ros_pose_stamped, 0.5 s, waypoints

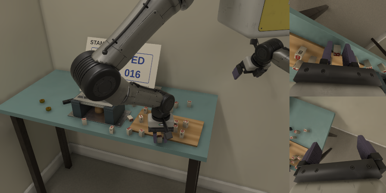R 262 -121 961, 57 0 -82, 0 -100 0, 94. L 126 296 783, 0 0 -100, 18 98 0, 29. Base. Camera -592 498 1422, 84 -17 -52, -20 -98 0
right_pose: {position: {x: 0.2621, y: -0.1206, z: 0.9609}, orientation: {x: 0.953, y: -0.002, z: 0.301, w: 0.000}}
right_gripper: {position: 0.0940}
left_pose: {position: {x: 0.1260, y: 0.2957, z: 0.7833}, orientation: {x: -0.089, y: -0.996, z: 0.000, w: 0.001}}
left_gripper: {position: 0.0293}
base: {forward: 0.0000, left: 0.0000, turn_left: 0.000}

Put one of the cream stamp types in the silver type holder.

right_pose: {position: {x: 0.2621, y: -0.1203, z: 0.9610}, orientation: {x: 0.953, y: -0.002, z: 0.301, w: 0.000}}
left_pose: {position: {x: 0.1259, y: 0.2957, z: 0.7794}, orientation: {x: -0.089, y: -0.996, z: 0.000, w: 0.001}}
left_gripper: {position: 0.0150}
base: {forward: -0.0001, left: -0.0002, turn_left: 0.000}
